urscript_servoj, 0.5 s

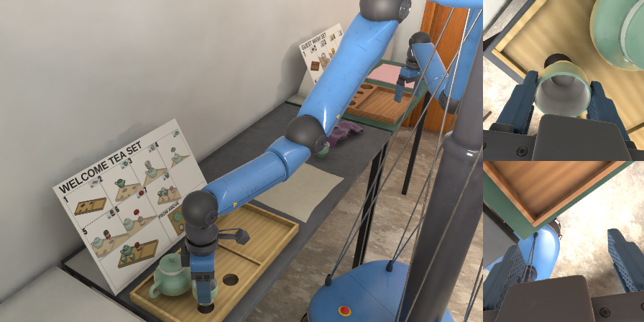R joints 24 0 114 0 -112 -24, 401 -360 121, 4 -2 -100, 0 -100 2, 94. L joints 102 39 49 0 -89 -40, -38 776 80, 1 0 -100, 89 -47 1, 56. Torso joints 746. Base. Camera -683 1070 863, 72 -44 -54, -51 -86 1
servoj([0.4246, 0.0024, 1.9923, -0.0009, -1.9510, -0.4253]) # right
rq_move(0) # right
servoj([1.7799, 0.6788, 0.8623, 0.0053, -1.5448, -0.6933]) # left
rq_move(104) # left
set_torso([0.746])
set_base([0.000, 0.000, 0.0000])

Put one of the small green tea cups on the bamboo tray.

servoj([1.7840, 0.7059, 0.7925, 0.0038, -1.4977, -0.6972]) # left
rq_move(126) # left
set_base([0.000, 0.000, -0.0001])
